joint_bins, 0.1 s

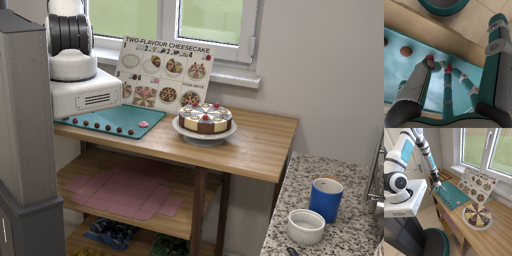R joints -70 45 117 -1 18 -22, 208 414 29, 0 0 -100, -6 100 0, 16, tips 0 -15 146, 103 -33 137, 10 13 147, -10 13 147, -102 -33 138. Torso joints 849. Base. Camera -438 -1146 727, 58 71 -41, 79 -61 6

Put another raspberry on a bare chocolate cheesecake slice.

130 117 133 128 133 125 1 128 128 128 127 128 129 128 128 128 128 128 128 128 128 128 128 128 128 128
